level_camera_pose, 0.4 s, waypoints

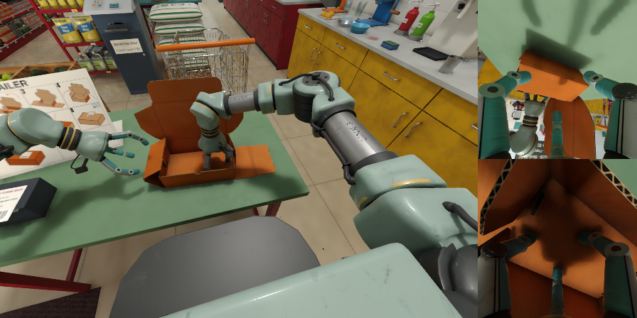R -91 531 426, -1 100 0, -98 -1 -22, 75, tips 0 -46 147, 39 23 147, -39 23 146. L -338 443 379, 62 74 27, -75 46 47, 92, tips 0 54 146, 47 -27 146, -47 -27 146. Base. Camera 548, 0 77 64, 100 0 0
R477633356499600500402499478075t500500500i500500500m500500500 L415611345562574527425546547092t500500500i500500500m500500500 B500500500

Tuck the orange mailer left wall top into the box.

R478635356500600500402500478073t500502500i497501501m501502500 L415618346586549515461545580093
